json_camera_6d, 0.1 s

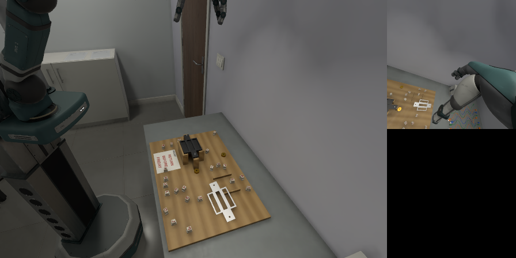R 13 -300 503, -1 79 61, 99 7 -8, 96, tips 15 -12 123, 21 106 124, 4 106 125. Base. Camera 773, 1 -79 -61
{"arm": {"position": [0.013, -0.300, 0.503], "rotation": [0.109, -0.607, 0.787, 0.994, 0.071, -0.083], "gripper": 0.096, "thumb": [0.015, -0.012, 0.123], "index": [0.021, 0.106, 0.124], "middle": [0.004, 0.106, 0.125]}, "base": [0.000, 0.000, 0.000]}

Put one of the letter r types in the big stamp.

{"arm": {"position": [0.013, -0.298, 0.502], "rotation": [0.110, -0.608, 0.786, 0.994, 0.072, -0.083], "gripper": 0.096, "thumb": [0.015, -0.012, 0.123], "index": [0.021, 0.106, 0.124], "middle": [0.004, 0.106, 0.125]}, "base": [0.000, 0.000, -0.074]}
